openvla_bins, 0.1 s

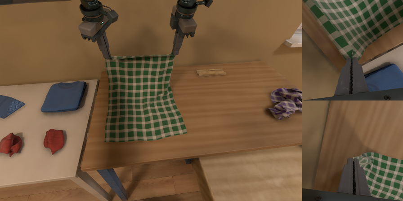R 111 -225 638, -4 48 88, 24 86 -45, 2. L -193 -200 613, -3 48 88, -37 81 -46, 2. Base. Head -6 46. Camera 1377, 0 -69 -72

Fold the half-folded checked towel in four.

128 135 125 128 128 128 0 128 135 125 128 128 128 0 128 128 128 128 128
